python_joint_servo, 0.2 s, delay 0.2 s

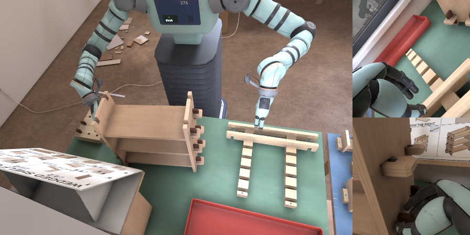R joints 38 45 -20 93 87 -60 59, 577 -170 972, 0 75 -66, 100 -1 -1, 22, tips 13 22 104, 18 56 105, 4 57 104. L joints 13 65 -8 116 72 -80 53, 459 371 916, 0 0 -100, -100 4 0, 20, tips 13 -23 105, 18 -56 105, 4 -55 105. Torso joints 266. Base. Camera 991 298 1692, -53 -26 -81, -23 96 -15
right.servo_j([0.656, 0.786, -0.354, 1.627, 1.524, -1.041, 1.025])
right.gripper.move(0.022)
right.move_thumb(0.013, 0.022, 0.104)
right.move_index(0.018, 0.056, 0.105)
right.move_middle(0.004, 0.057, 0.104)
left.servo_j([0.222, 1.137, -0.137, 2.022, 1.254, -1.398, 0.932])
left.gripper.move(0.020)
left.move_thumb(0.013, -0.023, 0.105)
left.move_index(0.018, -0.056, 0.105)
left.move_middle(0.004, -0.055, 0.105)
torso.move(0.266)
base.move(0.000, 0.000, 0.000)

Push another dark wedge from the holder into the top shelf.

right.servo_j([0.629, 0.830, -0.295, 1.631, 1.606, -1.081, 0.985])
right.gripper.move(0.021)
right.move_middle(0.003, 0.057, 0.106)
left.servo_j([0.217, 1.137, -0.135, 2.026, 1.251, -1.397, 0.934])
left.gripper.move(0.019)
left.move_thumb(0.013, -0.023, 0.104)
